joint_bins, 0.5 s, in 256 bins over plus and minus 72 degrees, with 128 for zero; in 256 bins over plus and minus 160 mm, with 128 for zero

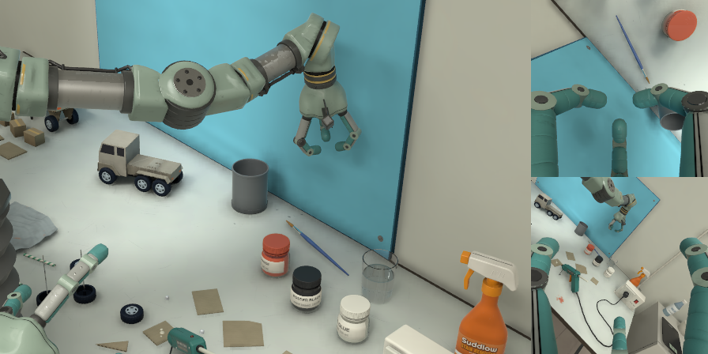R joints 31 50 -19 117 141 -64 49, 437 -124 1156, 13 99 -7, 98 -12 16, 142, tips 0 -82 147, 71 41 147, -71 41 147. L joints 77 26 59 40 92 112 136, 552 654 995, 12 14 -98, -63 -76 -19, 33, tips 0 25 132, 21 -12 132, -22 -13 132. Torso joints 420. Camera 870 -841 1802, -25 83 -50, 95 30 3

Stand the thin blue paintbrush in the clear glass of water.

127 128 128 127 128 128 126 255 128 128 128 128 128 128 128 128 128 127 128 129 128 128 126 129 60 128 128 128 128 128 128 128 128 128 91
